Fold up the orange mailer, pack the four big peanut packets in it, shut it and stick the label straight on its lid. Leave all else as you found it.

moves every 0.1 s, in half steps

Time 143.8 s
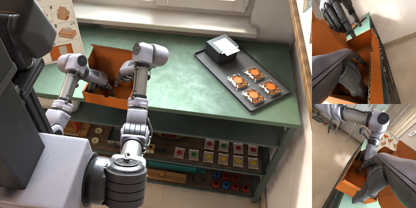C550 R465743480490599502405490529066t515493625i525601626m505547591r489544591l472547596e477726401 L433765487501600497403500477045t515495624i524413626m505457573r489460564l473462558e398731407

Rl501490468
Rm500499495r500499493l500501485
Rt500499500r500501495
Rl500500497
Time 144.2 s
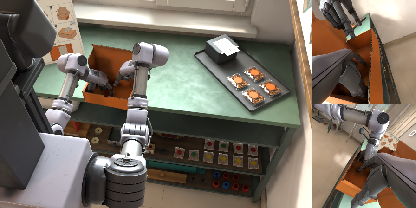C550 R465743480490599502405490529070t515488623i526603625m505543575r489539568l473538561e477726401 L433765487501600497403500477045t515495624i524413626m505457573r489460564l473462558e398731407

hold
Rl500500499
R509502492501506504500t500503501i500498500 Lr500500501l500501501
R530498497509516513500t500506501i499494500
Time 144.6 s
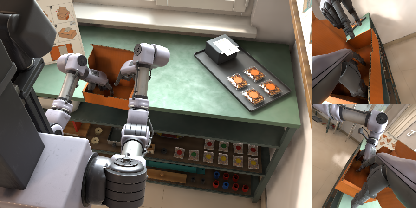C550 R466742480488599504406487532067t515489623i525600626m505543575r489540566l473537560e478726401 L433765487501600497403500477045t515495624i524413626m505457573r489460565l473462558e398731407

R547494501515522519500t500509501i499491500
R552490499516524521500t500510500i499492499
R551490497516526521500t500510500i499492499
R551490497516526521500t500511500i499492500
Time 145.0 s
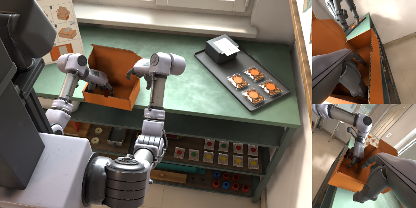C550 R477739482476595520417469546050t515502624i524589625m505543575r489540566l473538560e490733394 L433765487501600497403500477045t515495624i524413626m505457573r489460565l473463559e398731407

R550492498516524521500t500511500i499490500
R551494500516526521500t500512500i499490500
R550496501516526521500t500511500i499489500
R547496504516524521500t500511500i499489500
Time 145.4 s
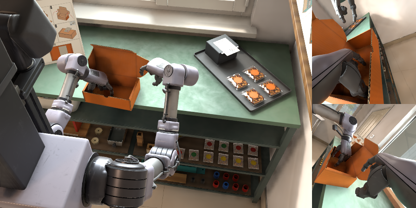C550 R488736485467587537433451555030t515515624i523577626m505543575r489540566l473538560e501738385 L433765487501600497403500477045t515495624i524413626m505457573r489460565l473463559e398731407

R544500507516526521500t500508500i499489500
R542504511516526521500t500507500i500495500
R536508516517526519500t500499500i500497500
R531512523517526519500t501511497i499486496m500500498r500500498l500500499
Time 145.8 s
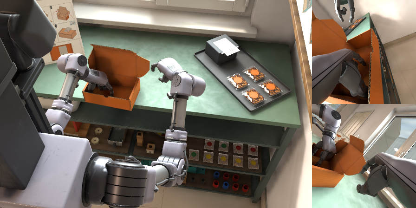C550 R497735491464575555453435559020t515521624i522569626m505543575r489540566l473538560e507741378 L433765487501600497403500477045t515495624i524413626m505457573r489460565l473463559e398731407

R521524532516526521500t500501500i500499500m500500499r500499500l500501500
R509540549515524519500t500501500i500499500r500500501l500500501
R488542543512520513500t501510498i500493498m500500499r500500499l500500499
R465524512t500500501i500503501m500500501r500501500l500499500
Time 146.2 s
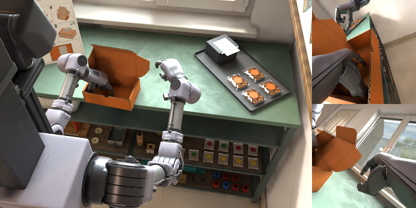C550 R498741502465565567470424558007t516529623i522560624m505543573r489540565l473538559e503743378 L433765487501600497403500477045t515495624i524413626m505457573r489460565l473463559e398731407

R456510481501504501500
R462506470r500500501l500500501
R472504466
R479502465t500499500
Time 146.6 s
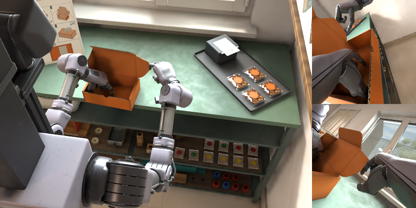C550 R491740497466564568471424558015t515525625i522566626m505543574r489540566l473537560e497747375 L433765487501600497403500477045t515496624i524414625m505457573r489460565l473463559e398731407

R481504464
R478506463
R474506462499502499500i500503500
R471506462499504499500
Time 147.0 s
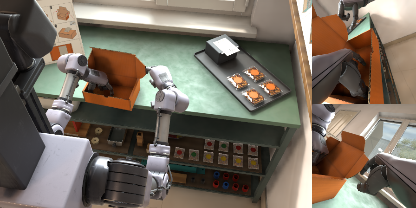C550 R487740491467564569472423558015t515525625i522566625m505543574r489540566l473538560e493751369 L433765487501600497403501477045t515496624i524414626m505457573r489460565l473463559e398731407

R467506463497504500500i500504500
R464504466497506500500
R459502472497504497500
R456498483495496494500
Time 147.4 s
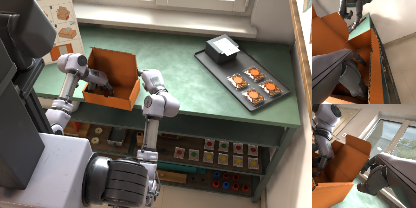C550 R479740486469566569473425560016t515525625i522569625m505543574r489540566l473538560e483754365 L433765487501600497403500477045t515495624i524413625m505457573r489460565l473463559e398731407

R458494495491488490500
R460492506489482485500
R464492516491478484500
R470496524495476491500
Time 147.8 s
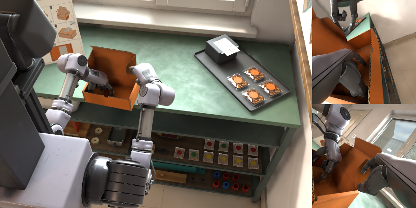C550 R471738490467573560458432559015t515525625i522568625m505543574r489540566l473538560e479750373 L433765487501600497403500477045t515495624i524413625m505457573r489460565l473463559e398731407

R479500530497480497500
R485502535500486500500
R490504536499492501500
R497508535
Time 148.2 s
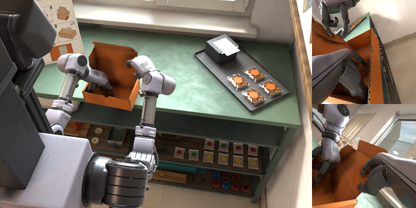C550 R468738499462573556452432556015t515525625i522567625m505543574r489540566l473538560e482744383 L433765487501600497403500477045t515495624i524413625m505457573r489460565l473463559e398731407

R503512533i500504501
R506514527
R505512509
R503502473500504500500
